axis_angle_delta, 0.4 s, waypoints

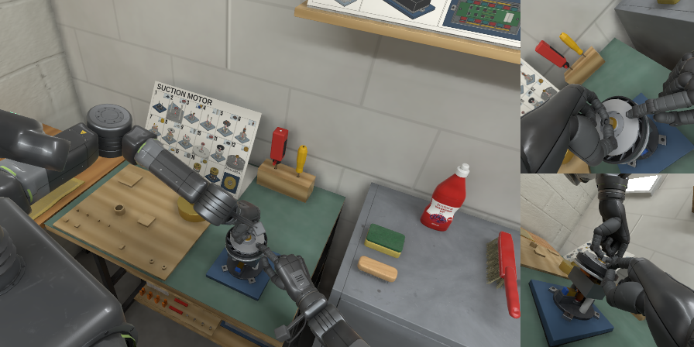R 467 -104 82, 25 71 -66, 30 59 75, 0, tips 33 78 95, 28 110 121, 6 40 64, -10 37 58, -22 37 55. L 476 -18 130, 1 0 -100, -100 -7 -1, 2, tips 18 -35 106, 18 -58 108, 7 -45 63, -10 -42 56, -22 -41 51. Base. Camera -24 -387 868, 63 43 -64, 61 -79 7

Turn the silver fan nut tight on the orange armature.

right position: -0.1 0.0 -1.4; rotation: -0.94 0.34 -0.05 3.0; thumb: 0.0 0.0 0.0; index: -0.2 -2.9 0.5; middle: 0.0 -0.1 0.0; ring: 0.0 0.0 0.0; little: 0.0 0.0 0.0
left position: 0.2 0.0 -0.2; rotation: -0.01 0.02 -1.00 30.7; gripper: 0.0; thumb: 0.3 -2.2 -1.4; index: 0.5 2.2 -1.6; middle: 0.0 0.1 0.1; ring: 0.0 0.0 0.0; little: 0.0 0.0 0.0
base: 0.0 0.0 0.0
